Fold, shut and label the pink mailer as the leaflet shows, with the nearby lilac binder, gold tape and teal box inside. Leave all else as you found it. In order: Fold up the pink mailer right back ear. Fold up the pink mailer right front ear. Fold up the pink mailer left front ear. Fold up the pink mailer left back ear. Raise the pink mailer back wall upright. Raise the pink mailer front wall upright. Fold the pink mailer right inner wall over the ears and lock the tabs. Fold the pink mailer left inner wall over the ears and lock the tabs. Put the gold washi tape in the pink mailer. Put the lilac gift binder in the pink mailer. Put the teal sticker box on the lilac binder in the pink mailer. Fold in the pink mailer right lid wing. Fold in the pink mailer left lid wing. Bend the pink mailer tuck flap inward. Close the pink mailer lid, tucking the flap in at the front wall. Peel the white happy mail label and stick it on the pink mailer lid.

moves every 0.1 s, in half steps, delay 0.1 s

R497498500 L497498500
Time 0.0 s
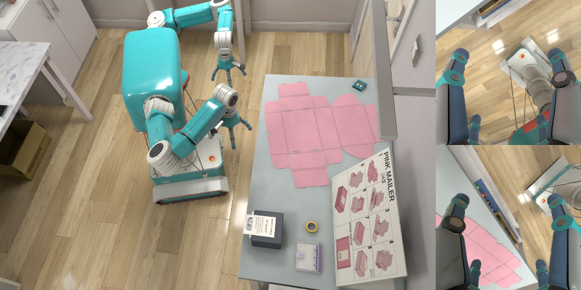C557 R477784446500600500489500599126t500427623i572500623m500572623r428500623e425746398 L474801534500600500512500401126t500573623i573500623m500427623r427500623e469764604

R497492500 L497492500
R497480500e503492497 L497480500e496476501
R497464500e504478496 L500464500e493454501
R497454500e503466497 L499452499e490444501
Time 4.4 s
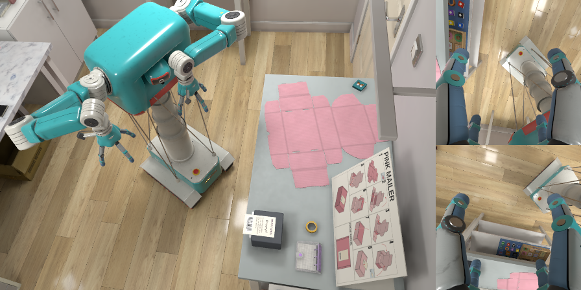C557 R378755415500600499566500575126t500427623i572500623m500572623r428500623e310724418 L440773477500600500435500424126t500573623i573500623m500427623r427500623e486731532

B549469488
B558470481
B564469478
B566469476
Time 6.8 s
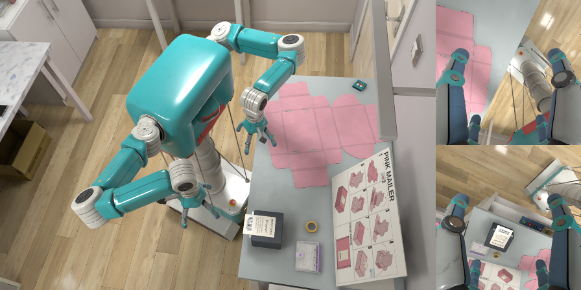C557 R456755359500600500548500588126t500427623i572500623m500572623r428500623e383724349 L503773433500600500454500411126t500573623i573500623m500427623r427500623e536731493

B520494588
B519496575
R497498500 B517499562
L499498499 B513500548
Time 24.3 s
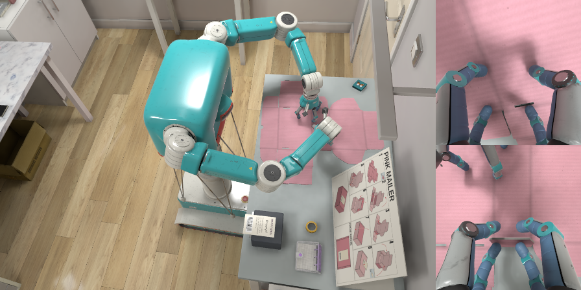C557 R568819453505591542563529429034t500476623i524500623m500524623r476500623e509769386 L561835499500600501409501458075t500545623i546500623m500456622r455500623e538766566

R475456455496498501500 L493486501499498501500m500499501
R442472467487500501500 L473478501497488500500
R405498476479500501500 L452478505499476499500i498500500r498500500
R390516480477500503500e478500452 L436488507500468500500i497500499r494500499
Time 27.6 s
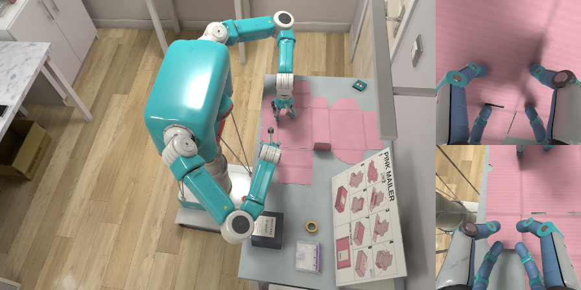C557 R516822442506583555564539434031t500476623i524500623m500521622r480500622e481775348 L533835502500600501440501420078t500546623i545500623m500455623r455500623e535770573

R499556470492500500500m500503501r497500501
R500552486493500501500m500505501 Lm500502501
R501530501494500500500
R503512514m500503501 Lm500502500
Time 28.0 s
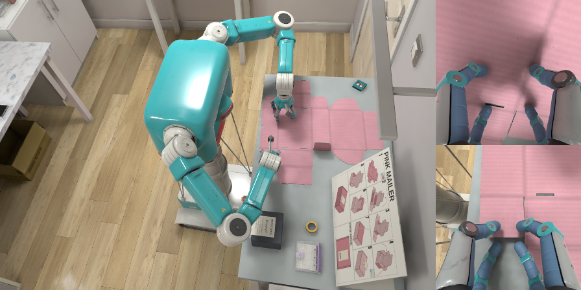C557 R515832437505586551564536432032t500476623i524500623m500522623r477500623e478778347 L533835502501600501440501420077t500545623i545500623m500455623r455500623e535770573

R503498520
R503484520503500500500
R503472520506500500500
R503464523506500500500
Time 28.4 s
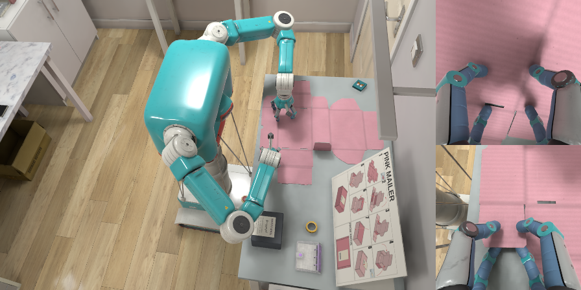C557 R516831441506586551564536432034t500476623i524500623m500524623r476500623e481779349 L533835502500600501440501420077t500545623i545500623m500455623r455500623e535770573

R503458528
R503458537
R505462545
R507470552
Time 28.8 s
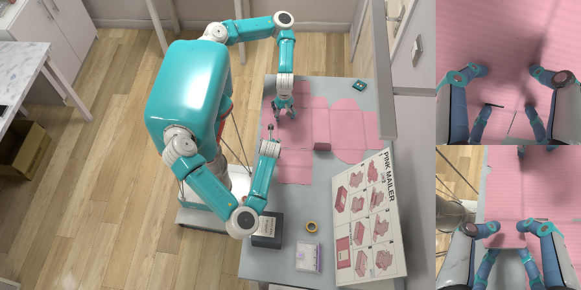C557 R516822449506585553564537433035t500476623i524500623m500524624r476500623e487777354 L533835502500600501440501420077t500545624i545500623m500455623r455500623e535770573

R507478558m500499499e544496547
R505492562
R505506562
R505520557 Li500500501
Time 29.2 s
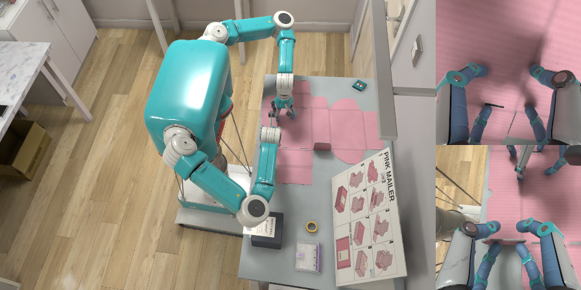C557 R518820462506585553564537433034t500476623i524500623m500524623r476500623e496778365 L533835502500600501440501420077t500545624i545500623m500455623r455500623e535770573

R505528548m500499500
R504532538
R503532525
R501526516
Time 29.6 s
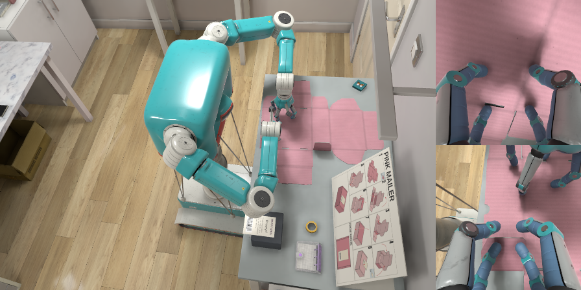C557 R519826470506585552564537433034t500476623i524500623m500523623r476500623e498782371 L533835502500600501440501420077t500545624i545500623m500455623r455500623e535770573

R501520510
hold
R501502501
hold
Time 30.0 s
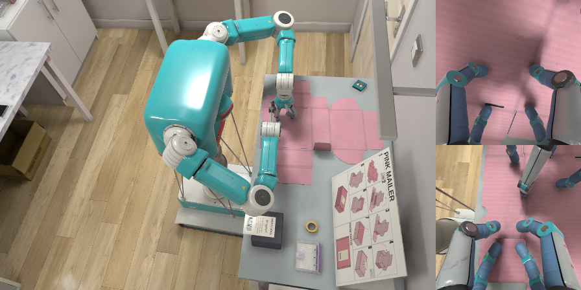C557 R519830472506585553564537433034t500476623i524500623m500523623r476500623e498785374 L533835502500600501440501420077t500545624i545500623m500455623r455500623e535770573

hold
R501478487487500501500
R499458473477500503500 Lr502500501
R497454460482500501500
R497460449 Lm500502500
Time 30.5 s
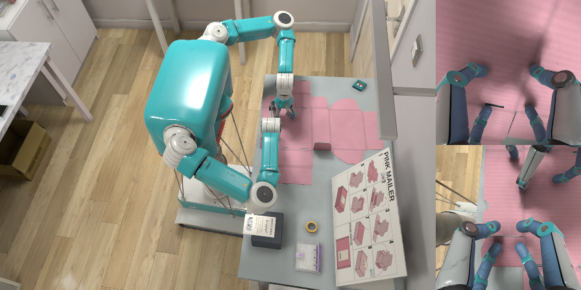C557 R518825468505590544564531429034t500476623i524500623m500523623r477500623e501780374 L533835502500600501440501420077t500545624i545500623m500455623r455500623e535770573

R496464442
R496468442499500501500t500496500i504500500m500504500r496500500 L496518501t500496500i496500501m500505500r505500501
R499466459496500501500t500488500i512500500m500513500r487500500 L497502503t500488500i488500500m500512500r512500500
R504462479493500501500t500480500i520500500m500521500r479500500 L494484506496504501500t500488500
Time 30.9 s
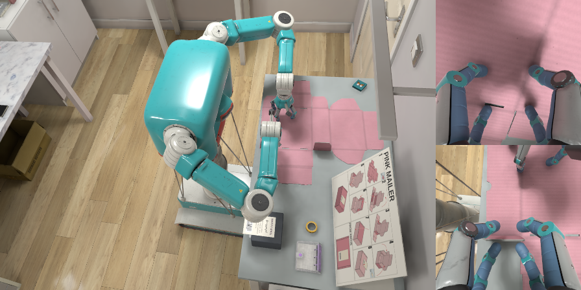C557 R518817456505591542563530428037t500474623i525500623m500525623r475500623e498773365 L533835502500600501440501420073t500543624i545500623m500456623r455500623e535770573

R511472503487500501500t500483500i518500500 L491476514493508501500t500487500i488500500m500512500r512500500
R520492520480500503500 L489476523490510499500t500488500i488500500m500512500r512500500
R524504530476500501500 L489482528489512500500t500494500i489500500m500510500r511500500
R527506530476500501500 L489486528489514500500t500495500i494500500m500505500r505500500
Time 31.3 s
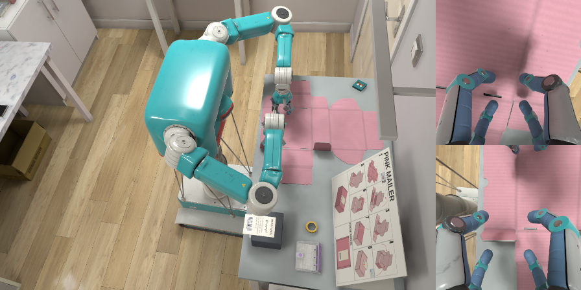C557 R521813457503595532563523425074t500456624i544500623m500543623r456500623e502767368 L532831505500600495435496424042t500527624i530500624m500471623r470500623e533767578

R527506530475500503500 L487484527489514500500t500498499i498500499
R527506530475500503500 L484484527489512500500t500485494i482500492m500518492r517500492
R525508528476500501500 L484486530489512500500t500499500i498500500m500502500r502500500
R523512526479502501500 L486488528489512500500
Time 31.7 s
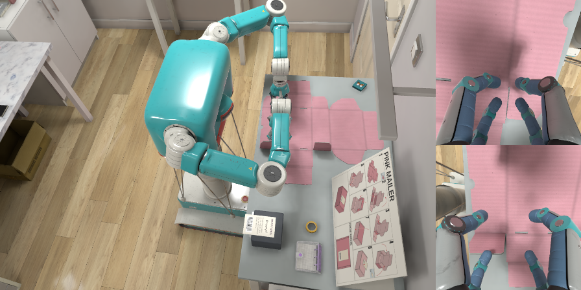C557 R527815463501599514562510422076t500455623i545500623m500544623r455500623e510763383 L529828511499599487428490431023t500518621i519500620m500482620r481500620e528764588

R518520521482506501500 L486492528492512500500
R515526516486510500500 L487496532493510499500
R508534509492516500500 L490502535494506500500t500501500
R504540504496520501500 L491508537496504499500
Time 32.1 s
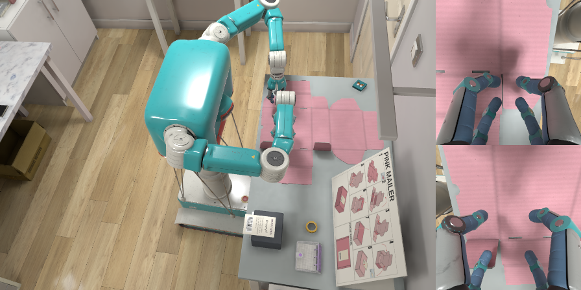C557 R531821467500600501556500417076t500455623i545500623m500544623r455500623e513762396 L526827519498598480423486438033t500524623i524500623m500477623r476500623e519759599

R500546503499522501500 L490514538497502500500
R499546501500520500500 L490518541
R497542500501514499500 L491520537
R499536499500510500500 L493522527
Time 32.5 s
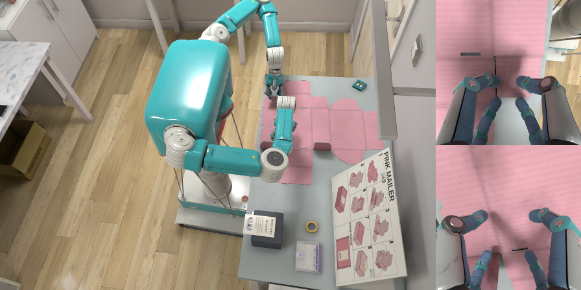C557 R531830467500600500545500411076t500455623i545500623m500544623r455500623e512767398 L525831526498598479422485439034t500524623i524500623m500477623r476500623e514758605

R499532499500506500500 L496524516e494500503
R499528501 L497522506e501504499
R499522501 L499510490e510510493
L497502480e514516489
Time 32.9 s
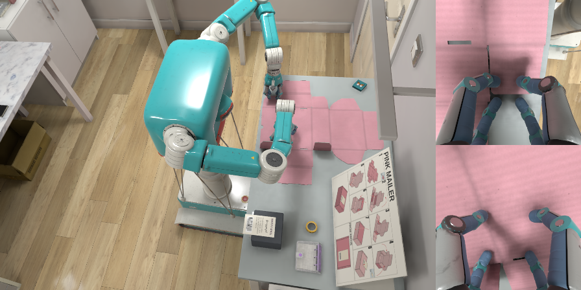C557 R531834467501600499541499409076t500455623i545500623m500545622r455500622e512770398 L524835529498598479422486439033t500524623i524500623m500477623r477500623e511757607

Rm500500502 L499502482
Ri500500501 Lm500499501
hold
hold
Rr500500501 L497498492480500503500r499500501
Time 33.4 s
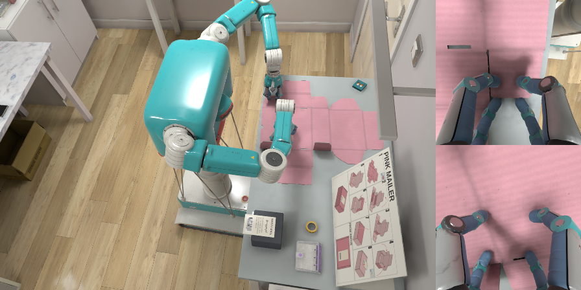C557 R531834467501600499541499409076t500455623i545500623m500545622r455500622e512770399 L524835528498598481422486439034t500524623i524500623m500476623r476500623e513759605

Ri501500501r500500502 L497494494463502506500
Rt500500499m500501502 L497490497458502505500
L499486496460500505500
Ri501500502 L501476493465500504500m500503500r502500500
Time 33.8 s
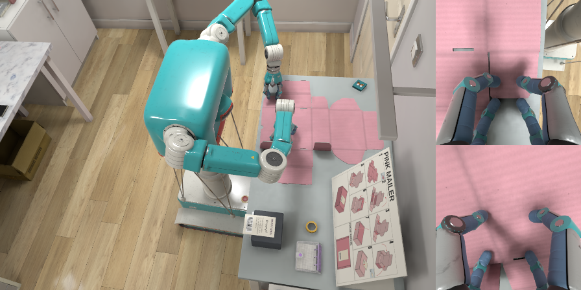C557 R531834467501600499541498409076t500455623i545500623m500545623r455500623e512770399 L523833528496593462422473443037t500524623i524500623m500473624r474500624e505755611

L501468490469500503500m500505499r504500499
Rt500500501m500501503 L501464484479500501500m500507499r506500499
Rm500501502 L500464477m500508498
Ri503500501 L499464473494502500500m500509498r508500498
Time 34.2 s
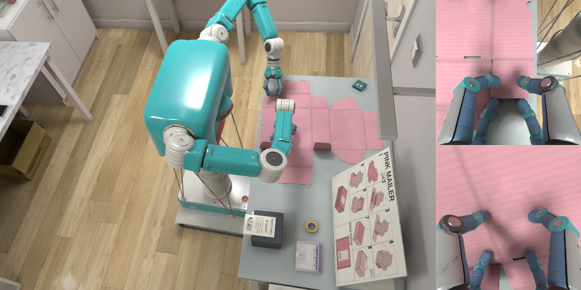C557 R532834467501600498541498409077t500455623i543500624m500545624r454500623e512770399 L523827528494583445424461449039t500524623i524500623m500471625r472500625e499749614

Rr501500501 L499470473m500510498r509500498
Rr502500501 L501486493500502500500m500510497
Ri504500500 L501502516504500501500m500510497r507500498
L504534530506500500500m500503499r500500499
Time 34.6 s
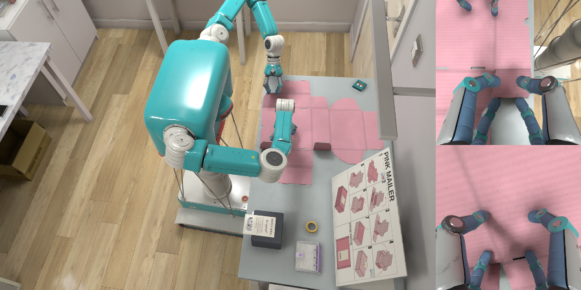C557 R532834467501600498541498409076t500455623i543500624m500545624r454500623e512770399 L523822525494583445423461450033t500524623i524500623m500477623r478500623e499747614

Rm500501501 L504558530507500499500m500497501r497500500
Ri504500500 L503552514507500499500m500495501r496500501
Ri505500500r502500501 L501530499506500500500m500496501
L500512486
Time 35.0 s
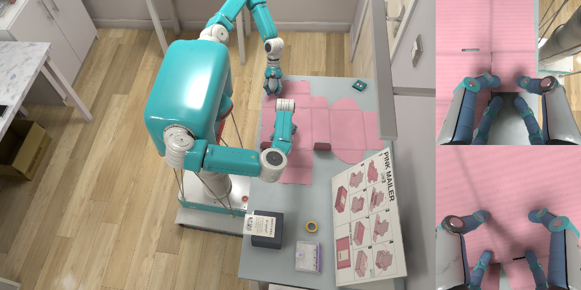C557 R532834467501600498541498409076t500455623i544500623m500545624r454500623e512770399 L523832530495586449423464448031t500524623i524500623m500479623r478500622e499751614

Rm500500501 L500498480
Rr503500501 L497484480497500500500
Rm500500501 L499472482494500500500
Rm500500501 L499464479
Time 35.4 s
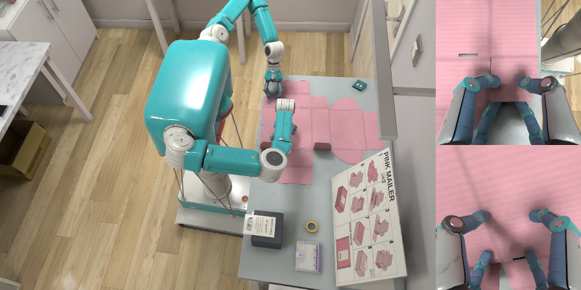C557 R532834467501600498542498409077t500455623i545500623m500545623r454500623e512770399 L523832527494586449423464448033t500524623i524500623m500477623r477500623e501753613

Rm500500501r503500500 L499460473499500501500
Rm500500501 L497460463499500501500
Rm500500501 L496462453e530500485
Rm500500501 L495468446
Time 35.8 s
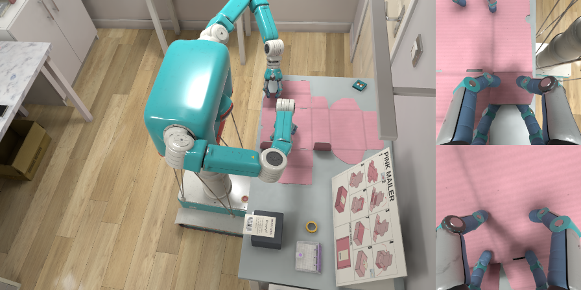C557 R532834467501600498542498409077t500455623i545500623m500545623r454500623e512770399 L522824521494585448423463448034t500524623i524500623m500476623r476500623e503752612

L495478441
Rr504500501 L495492438
Rm500500501 L495506438
L496518445
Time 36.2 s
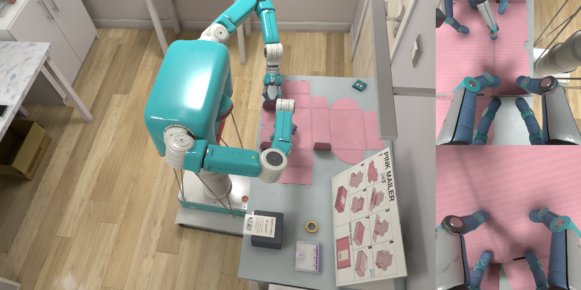C557 R532834467501600498542498409077t500455623i545500623m500545623r454500623e512770399 L521820507494585447423463448035t500524623i524500623m500475623r476500623e515759603

L497528452
Rm500499501 L497534463
L497534475m500501500
L499528484
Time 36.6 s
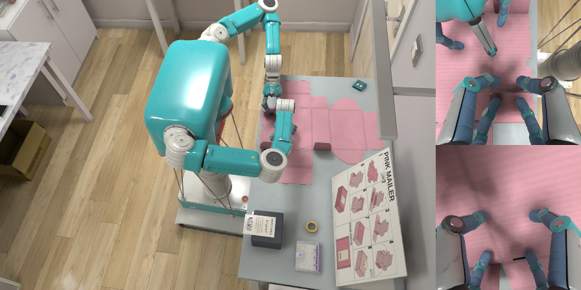C557 R532834467501600498542498409077t500455623i545500623m500545623r454500623e512770399 L520826498494585447423463448034t500524623i524500623m500476623r476500623e520767597

Rr505500501 L500520492m500501500
L500510497
hold
Lm500499500
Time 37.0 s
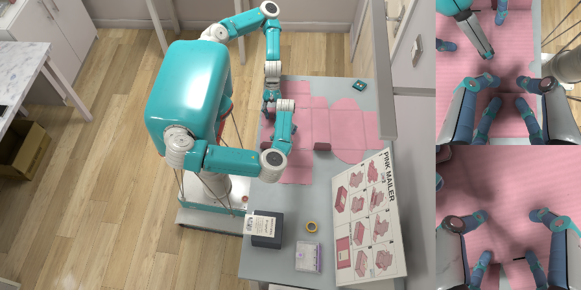C557 R532834467501600498542498409077t500455623i545500623m500545623r454500623e512770399 L519830496494585447423463448033t500524623i524500623m500477623r476500623e521772595

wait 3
L503500500
Rr506500501
L503500500
Rm500498501 L503500500
hold
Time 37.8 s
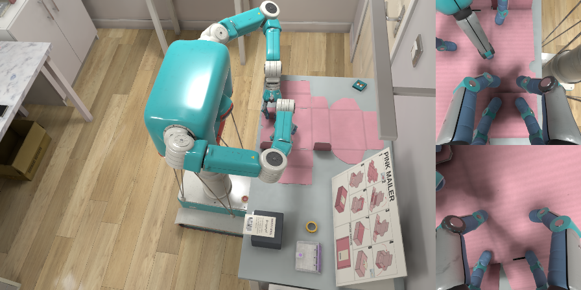C557 R532834467501600499542498409077t500455623i545500623m500545623r454500623e512770399 L520830496494585447423463448034t500524623i524500623m500476623r477500623e521772595

hold
L503486506508500500500
L504472516517500497500r499500500
L507460530517500497500
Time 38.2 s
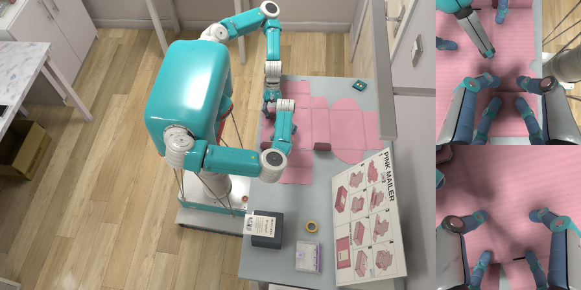C557 R532834467501600498542498409077t500455623i545500623m500545623r454500623e512770399 L520830496494586449423464447034t500524623i524500623m500476623r477500623e522771594

Rr507500501 L507454544513500499500
L507458558
R496518499 L508464562503500500500e457440548
R499502499 L515460555503500500500r501500500e460440539
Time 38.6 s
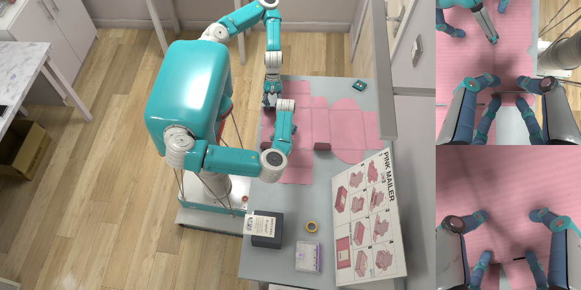C557 R532834467500600499542499409077t500455623i545500623m500545623r454500623e512770399 L521820507496591458423470444034t500524623i524500623m500476623r476500623e517757602

R503484497504496501500 L527456544506500500500e472448525
R523478497503486500500i502500501m500498501 L558474533514500500500e501468499
R544480496501476499500i498500500m500500499r497500500 L589500524521500499500e530494473
R558490496501470499500m500501499r495500499 L606516519523500497500e540512466
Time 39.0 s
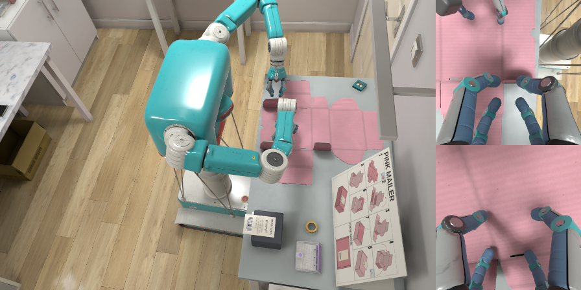C557 R533832466500600500546500411075t500455623i549500624m500544624r460500624e512768398 L528814516496593463423473443034t500524623i524500623m500476623r476500623e514750604

R562496495501468499500i497500499 L605524517521500499500
R561498496501466499500 L600530516517500497500
R559500495501466499500 L598538516511500497500
R555502496500470500500r499500500 L598544516
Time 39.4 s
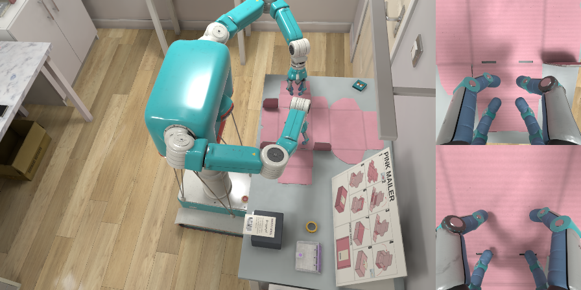C557 R546831465500600500565500424076t500455623i546500623m500545623r456500623e513766402 L551819520497597477422483439034t500524623i524500623m500476623r477500623e523753596

R547506496499474499500 L593548515
R531510497500482497500 L581548513
R518516499500488497500 L564544510
R508522500 L537536506
